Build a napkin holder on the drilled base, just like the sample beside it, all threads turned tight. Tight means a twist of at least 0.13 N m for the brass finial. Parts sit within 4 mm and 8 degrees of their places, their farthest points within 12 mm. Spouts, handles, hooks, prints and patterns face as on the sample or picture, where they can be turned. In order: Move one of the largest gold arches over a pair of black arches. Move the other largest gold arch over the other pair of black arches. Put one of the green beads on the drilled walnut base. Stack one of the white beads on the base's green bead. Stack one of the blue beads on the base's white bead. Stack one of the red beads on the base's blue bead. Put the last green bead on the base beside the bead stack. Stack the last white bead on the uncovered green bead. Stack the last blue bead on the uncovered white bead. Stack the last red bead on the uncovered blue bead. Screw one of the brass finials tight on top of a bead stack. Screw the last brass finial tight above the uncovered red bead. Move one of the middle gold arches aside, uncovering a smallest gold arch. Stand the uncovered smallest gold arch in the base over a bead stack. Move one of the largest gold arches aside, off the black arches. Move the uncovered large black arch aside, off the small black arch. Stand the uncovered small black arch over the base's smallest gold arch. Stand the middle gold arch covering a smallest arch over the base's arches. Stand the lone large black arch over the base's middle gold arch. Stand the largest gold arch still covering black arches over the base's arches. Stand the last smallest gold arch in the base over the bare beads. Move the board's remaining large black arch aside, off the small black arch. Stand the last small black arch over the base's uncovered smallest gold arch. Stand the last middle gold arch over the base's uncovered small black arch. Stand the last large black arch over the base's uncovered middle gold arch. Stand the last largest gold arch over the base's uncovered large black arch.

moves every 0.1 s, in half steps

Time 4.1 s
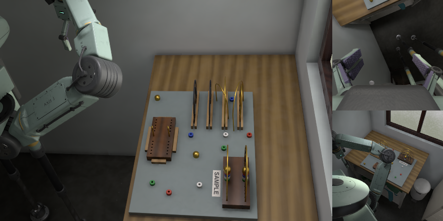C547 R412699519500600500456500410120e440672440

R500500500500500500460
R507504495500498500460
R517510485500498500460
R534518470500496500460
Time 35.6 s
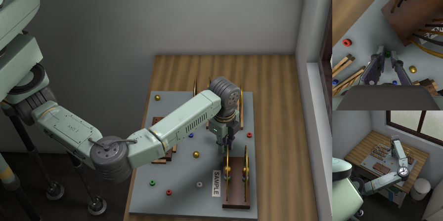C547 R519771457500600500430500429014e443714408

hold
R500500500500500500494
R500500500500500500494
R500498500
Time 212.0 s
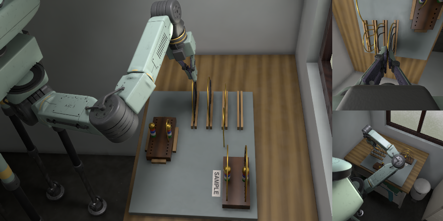C547 R498730501524597498404524511002e448690421

R500414500498492500500
R516414499498488502500
R543424498496486501500
R565440498496488499500
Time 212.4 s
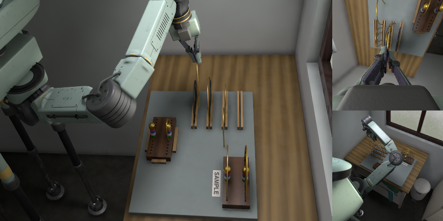C547 R504712501524597497403524501002e448682426

R582468497498492500500
R593492495
R595522494500504498500
R591544491503510496500
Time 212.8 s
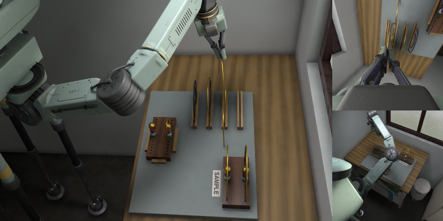C547 R521711500523597498403523500002e453682436

R576564488503512496500
R562578485503512496500e522548504
R543578490503508496500
R525568495502504498500
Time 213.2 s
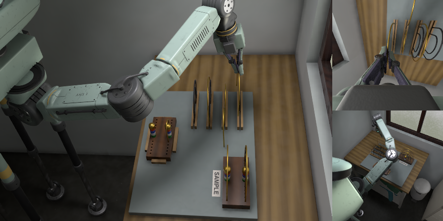C547 R535728498524597498403524508002e458691438

R511548498
R502526498
R500510498
R500504500
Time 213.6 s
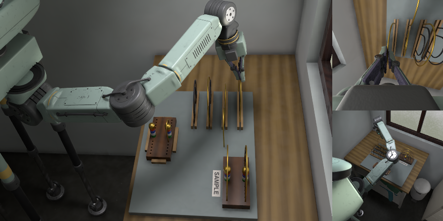C547 R536733497524597498403524509002e458695437

hold
hold
R500500500500504500500
R500502498500506500500
R503504496
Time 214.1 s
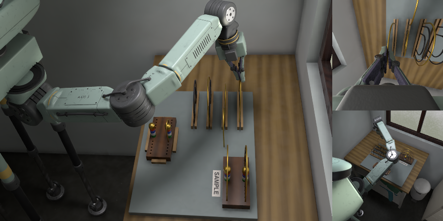C547 R536733497524597498404524511002e458695437

R503506494
R503508496
R500508500
R500508502
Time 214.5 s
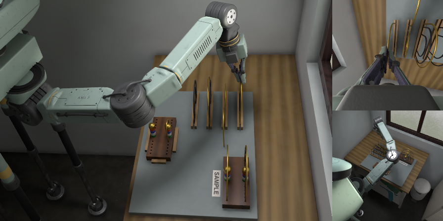C547 R537735497524597497404524511002e459695437

R500508500
hold
hold
hold
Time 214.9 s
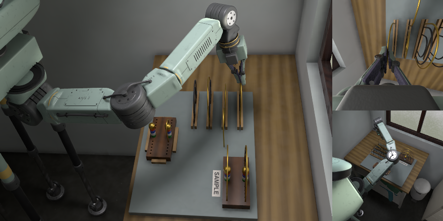C547 R537736497524597497404524511002e459696437

R498504500
R500512500
R500514500
R500512500500500500518
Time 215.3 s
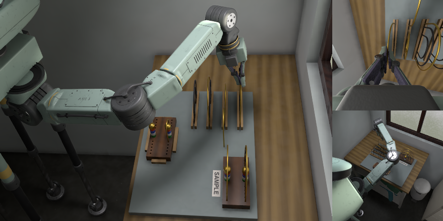C547 R537738497524597497404524511002e459697436

R500508500
hold
hold
hold
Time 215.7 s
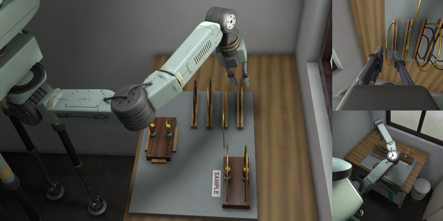C547 R537739497524597497404524511024e459697436

hold
R500496500
R496484501
R485470501
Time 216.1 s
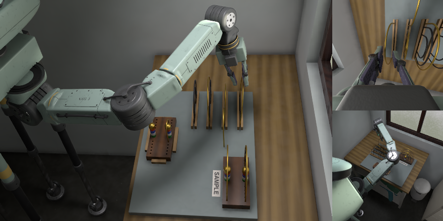C547 R536738497524597497404524511024e459697436

R459462502
R430462505
R411470507
R400484511
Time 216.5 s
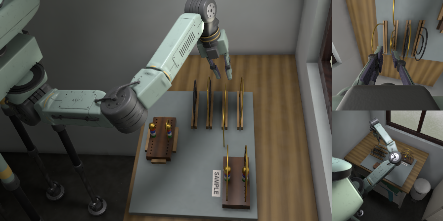C547 R520729498525597497404525511024e454692430

R396502513
R398514513e480502466
R412520512e487510473
R429524509e490508480
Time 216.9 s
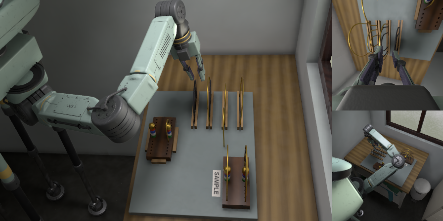C547 R500732501525597497404526511024e449691422

R462524505
R490520500
R502514500
hold
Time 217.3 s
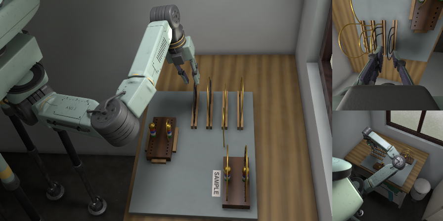C547 R497736501525597497404525511024e449693420

hold
hold
R502512498
R506524499
R506526499
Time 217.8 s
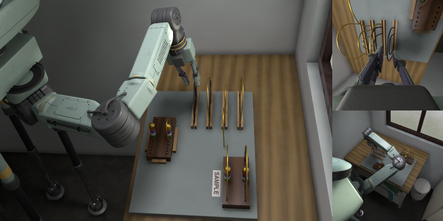C547 R498738501524597497404524511024e449694420

R504524501500500500476
R502514500
hold
hold
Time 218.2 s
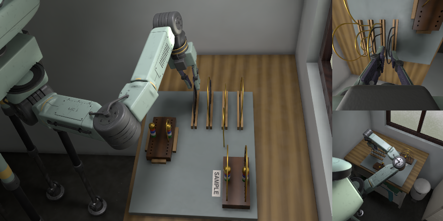C547 R498742501524597497404524511012e449695420

hold
hold
hold
hold
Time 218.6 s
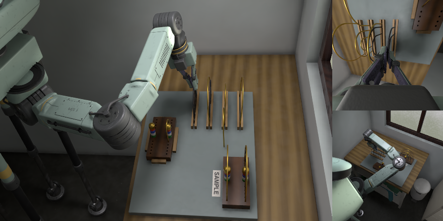C547 R498742501524597497404524511002e449695420

hold
hold
R500498500
R500486500
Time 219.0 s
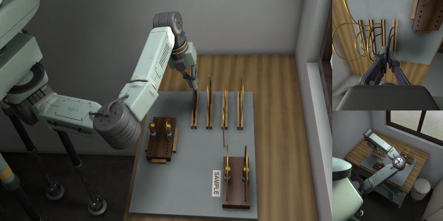C547 R498741501524597497404524511002e449695420

R498470498
R493452493498496500500
R485438483496488501500
R477434463494476501500
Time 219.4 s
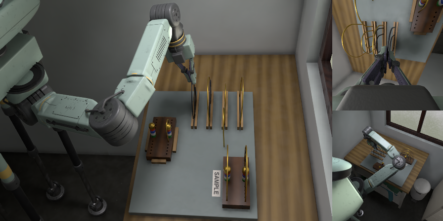C547 R497734500524597497403525509002e447691420

R474444442494470501500
R478466424496482501500
R485490418500500502500e456518445
R496514424504514501500
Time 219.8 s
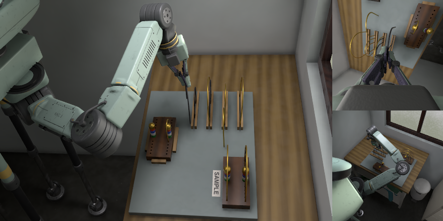C547 R492724484525597498403524494002e438691408

R508534438504522501500
R512548459504520501500
R512552480502514500500
R507540493
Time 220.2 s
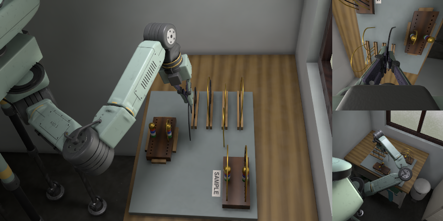C547 R494733475524597498403524508002e433697402

R502524498500502498500
R500510500
hold
hold
R500500500500502500500
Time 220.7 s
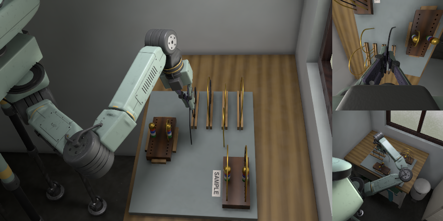C547 R494736474525597498404525509002e433698401

R500502500500506500500
R500504498
R501504496
R500506498
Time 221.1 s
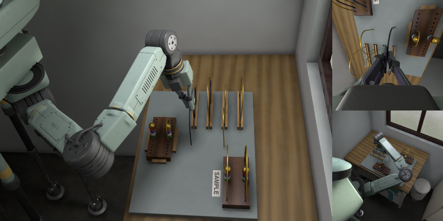C547 R494737474525597497404525512002e433698401

R500506500
R500508500
R500508500
hold
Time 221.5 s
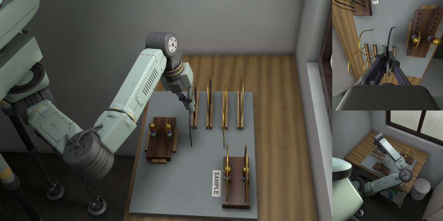C547 R494739474524597497404525512002e433699401

hold
R500500500
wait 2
R500506500
R500512500
R500516500
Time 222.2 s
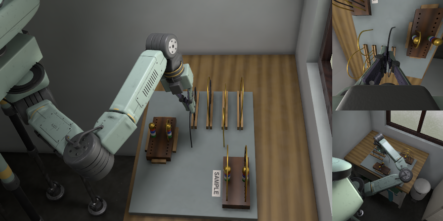C547 R495740474524597497404525512002e433700401

R500514500500500500518
R500508500
hold
hold
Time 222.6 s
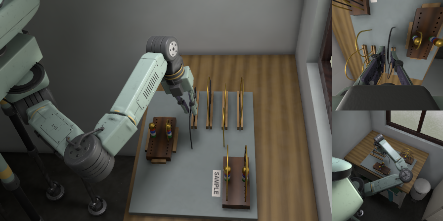C547 R495742474525597497404525512019e433701401

hold
hold
R500498500
R498486502
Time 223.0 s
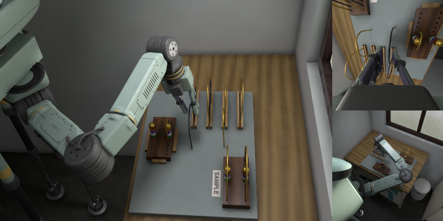C547 R495742474524597497404525512024e433701401

R493474503
R493468517
R496468534
R499470559
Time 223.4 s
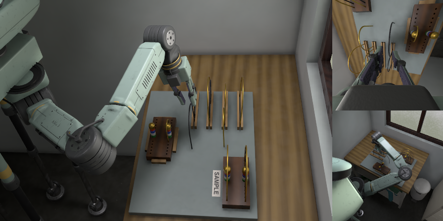C547 R493735479525597497404525512024e434697403

R504478576
R510498587e555488561
R512520584
R514534568
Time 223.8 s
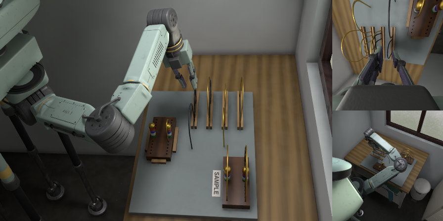C547 R495735495524597497404524511024e446693416

R512540543
R508534520502500500500
R505522505
hold
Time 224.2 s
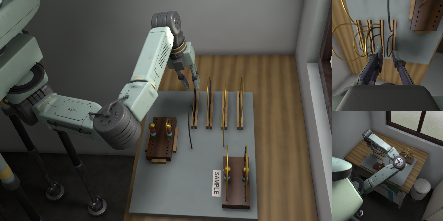C547 R497742501524597497404524512024e449696420

R500502500
hold
hold
R504512499
R506524499
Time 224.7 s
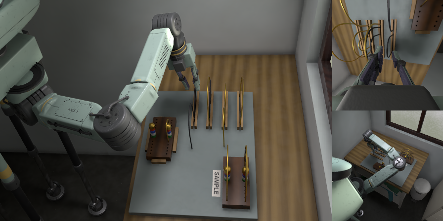C547 R498744501524597497404524512024e450696420

R506528499
R504524499
R502514498
hold
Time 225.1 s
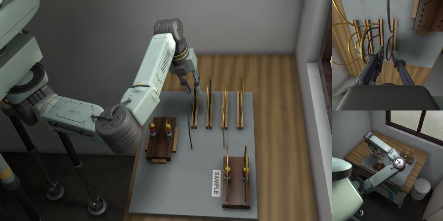C547 R498748501524597497404524512024e450699420

hold
R500500500500500500476
hold
hold
hold
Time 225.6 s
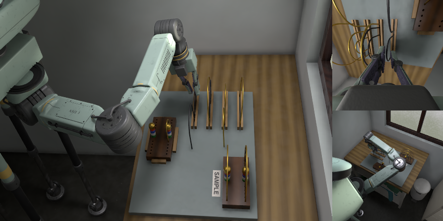C547 R498748501524597497404524512009e450699419

hold
hold
hold
hold
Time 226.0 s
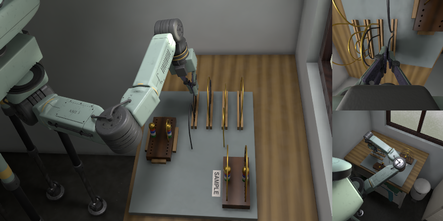C547 R498748501524597497404524512002e450699419

hold
hold
R500498500
R500486500
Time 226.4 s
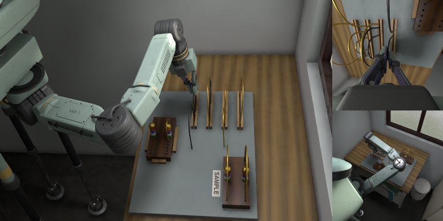C547 R498748501524597497404524512002e450699419

R498470500
R491456494
R481448484
R464448465
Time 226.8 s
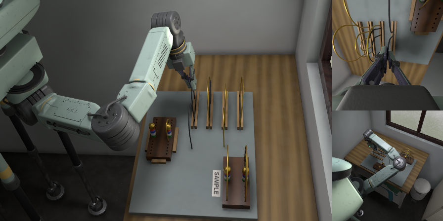C547 R496739499524597497404524512002e448694418

R454460442500502500500
R454476422e443506434
R458494413e438520431
R458510413e434526432
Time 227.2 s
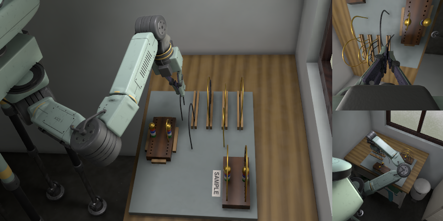C547 R487733484525597498404525512002e436695405

R454520422500498502500
R454526440
R460528462498498502500
R477526481
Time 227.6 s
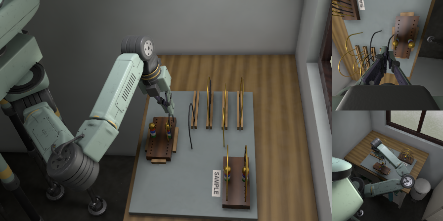C547 R477738471525597498404525511002e423701394

R493520495
hold
R500502500
hold
hold
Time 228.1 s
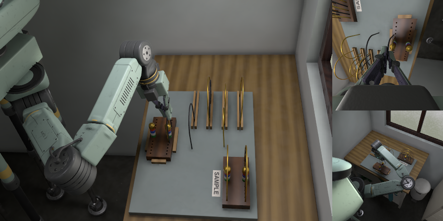C547 R476741470524597497404524511002e422702393

R496502499500502500500
R494502499500506500500
R494504497
R496506497
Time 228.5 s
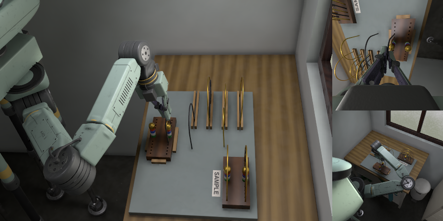C547 R475741470524597496404524513002e422702393

R498506498
R500506500
R500508500
R500508500
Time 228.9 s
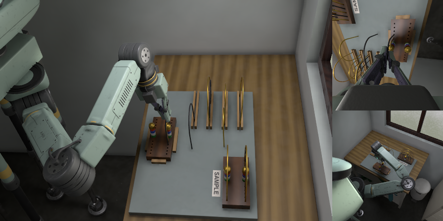C547 R475743470524597496404524513002e421703393

hold
hold
R500504500
hold
R500506500
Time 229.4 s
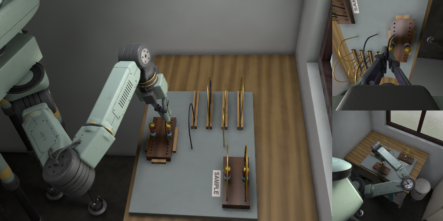C547 R475743469524597497404524513002e421703392

R500510500
R498518500
R500522500
R500524500
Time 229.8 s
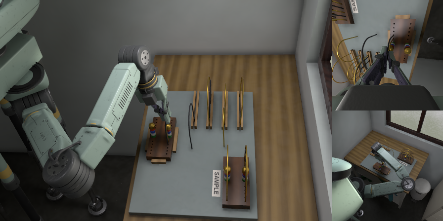C547 R475745469525597496404525513002e421704392

R500526502
R500524502
R500520500
hold
